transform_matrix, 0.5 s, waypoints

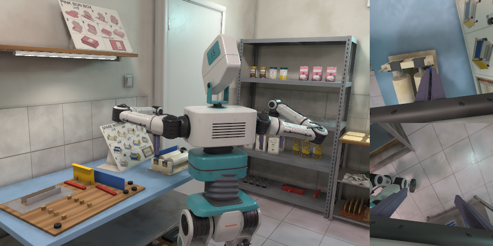R 220 -439 172, 0 0 -100, 0 -100 0, 128. L 473 208 105, 0 0 -100, 82 58 0, 4. Base. Camera -1252 620 635, 93 -32 -19, -32 -95 3
right matrix: 1.000 -0.001 -0.003 0.220 -0.001 -1.000 0.000 -0.439 -0.003 0.000 -1.000 0.172; gripper: 0.128
left matrix: -0.577 0.817 -0.002 0.473 0.817 0.577 -0.004 0.208 -0.002 -0.004 -1.000 0.105; gripper: 0.004
base: 0.000 0.000 0.000

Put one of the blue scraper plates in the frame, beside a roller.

right matrix: 1.000 -0.002 0.001 0.220 -0.002 -1.000 0.001 -0.439 0.001 -0.001 -1.000 0.172
left matrix: -0.577 0.817 -0.003 0.473 0.817 0.577 -0.002 0.208 0.000 -0.004 -1.000 0.072; gripper: 0.000
